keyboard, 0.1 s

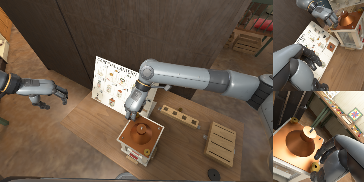R 1 526 268, 0 100 1, -63 0 -78, 29, tips 16 24 123, 26 70 125, 6 70 124, -13 40 67. L -324 432 266, -1 100 0, -87 -1 -48, 45, tips 17 -16 123, 26 -77 125, 6 -77 125, -13 -40 66. Base. Head 1 53. Camera 1600, 0 80 60, 100 0 0

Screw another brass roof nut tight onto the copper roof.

R> r1 q11 x1
